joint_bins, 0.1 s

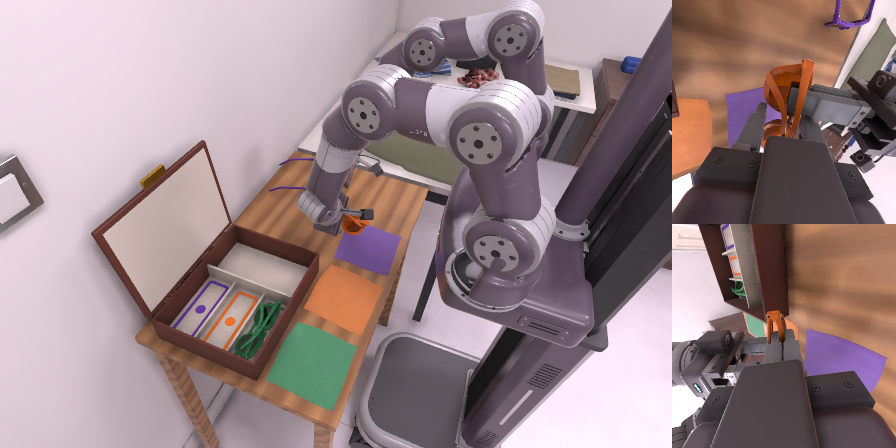R joints 3 26 72 59 69 54 -68, 423 -43 112, 1 75 -66, 12 -65 -75, 6. L joints -13 26 60 78 85 40 -66, 390 -33 105, 0 -65 -76, 1 -76 65, 48. Torso joints 745. Base. Camera 160 667 813, 23 -67 -70, -93 -37 5

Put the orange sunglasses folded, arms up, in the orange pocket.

128 128 128 128 128 128 128 11 128 128 128 128 128 128 128 122 128 128 128 128
